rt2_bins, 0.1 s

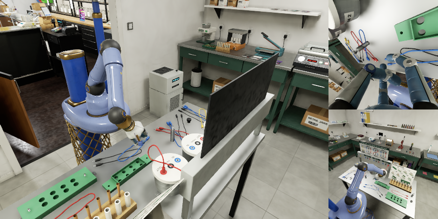R 488 -11 128, 1 58 -82, -82 -47 -34, 26, tips 0 28 102, 15 9 147, -15 9 146. Base. Camera 1102 -564 794, -57 64 -51, 75 67 2

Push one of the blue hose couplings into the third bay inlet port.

0 122 132 124 131 114 154 208 128 128 128 128 128 128 128 128 128 128 128 128
